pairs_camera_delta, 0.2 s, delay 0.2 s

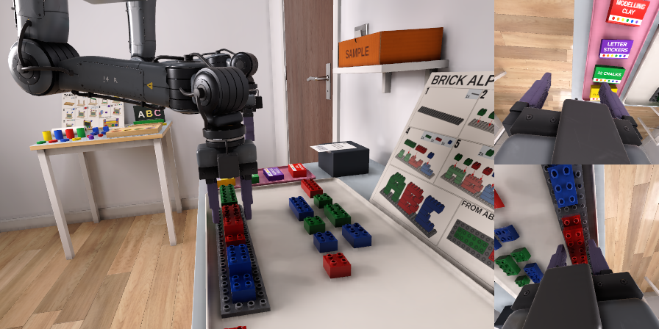R -27 84 541, 7 96 28, -99 10 -10, 44. L 7 -96 974, 7 96 28, 0 28 -96, 94. Base. Camera 1062, -7 -96 -28

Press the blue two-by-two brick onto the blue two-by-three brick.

R: position x=+18 y=-48 z=-18 | L: position x=+0 y=+0 z=-1 | base forward=+0 left=+0 turn_left=+0.0
